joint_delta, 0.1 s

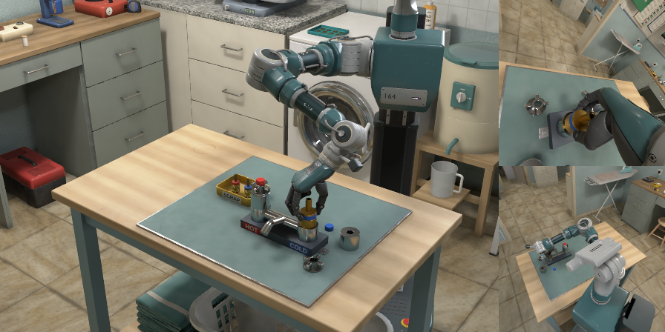R joints 101 34 -112 95 67 -94 125, 593 -177 107, 0 1 -100, 45 -89 -1, 32, tips 11 22 124, 25 69 125, 7 70 125, -10 43 56, -22 41 51. Torso joints 674. Base. Camera 2014 60 1001, -85 -23 -47, -26 97 -1

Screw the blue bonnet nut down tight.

R499497501496503497504485t512528492i497486496m499487496r500500501l501499501 B500500500
